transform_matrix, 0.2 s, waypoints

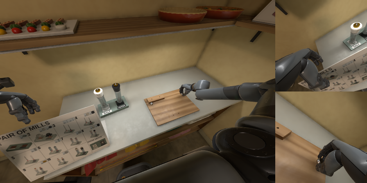R 545 -565 65, 1 -1 -100, 99 -11 1, 17, tips 17 30 123, 25 65 125, 6 62 124, -14 43 56. L 433 356 337, -34 -9 -94, -90 -26 35, 59, tips 17 -9 124, 27 -85 125, 6 -85 125, -16 -85 121. Base. Head -16 47. Camera 126 -22 684, 66 -19 -73, -28 -96 0
right matrix: 0.106 0.994 0.010 0.545 0.994 -0.106 -0.014 -0.565 -0.013 0.012 -1.000 0.065; gripper: 0.017; thumb: 0.017 0.030 0.123; index: 0.025 0.065 0.125; middle: 0.006 0.062 0.124; ring: -0.014 0.043 0.056
left matrix: 0.274 -0.901 -0.337 0.433 -0.962 -0.260 -0.085 0.356 -0.011 0.348 -0.937 0.337; gripper: 0.059; thumb: 0.017 -0.009 0.124; index: 0.027 -0.085 0.125; middle: 0.006 -0.085 0.125; ring: -0.016 -0.085 0.121
base: 0.000 0.000 0.000
head: -0.280 0.820

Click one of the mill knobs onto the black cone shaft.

right matrix: 0.036 0.999 0.011 0.559 0.999 -0.036 -0.014 -0.517 -0.013 0.012 -1.000 0.083; gripper: 0.002; thumb: 0.018 0.040 0.120; index: 0.025 0.059 0.123; middle: 0.006 0.057 0.122; ring: -0.013 0.042 0.057
left matrix: 0.274 -0.901 -0.337 0.433 -0.962 -0.260 -0.086 0.356 -0.010 0.348 -0.938 0.337; gripper: 0.060
